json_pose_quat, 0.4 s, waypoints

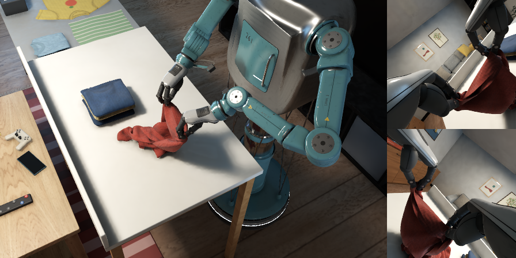R 444 -46 201, 27 8 -96, 93 26 28, 0, tips 13 44 122, 21 54 124, 3 55 124. L 460 108 195, 30 -11 -95, -89 32 -32, 0, tips 16 -44 122, 22 -55 125, 5 -54 125. Base. Camera 869 804 1171, -34 -55 -76, -86 51 3
{"right": {"position": [0.444, -0.046, 0.201], "rotation": [0.082, 0.599, 0.788, 0.113], "gripper": 0.000, "thumb": [0.013, 0.044, 0.122], "index": [0.021, 0.054, 0.124], "middle": [0.003, 0.055, 0.124]}, "left": {"position": [0.460, 0.108, 0.195], "rotation": [0.092, -0.567, 0.808, -0.132], "gripper": 0.000, "thumb": [0.016, -0.044, 0.122], "index": [0.022, -0.055, 0.125], "middle": [0.005, -0.054, 0.125]}, "base": [0.000, 0.000, 0.000]}

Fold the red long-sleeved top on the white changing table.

{"right": {"position": [0.466, -0.057, 0.258], "rotation": [0.102, 0.583, 0.793, 0.142], "thumb": [0.020, 0.075, 0.104], "index": [0.020, 0.030, 0.112], "middle": [0.005, 0.043, 0.118]}, "left": {"position": [0.474, 0.099, 0.254], "rotation": [0.106, -0.565, 0.804, -0.154], "thumb": [0.020, -0.075, 0.104], "index": [0.019, -0.030, 0.112], "middle": [0.005, -0.042, 0.118]}}
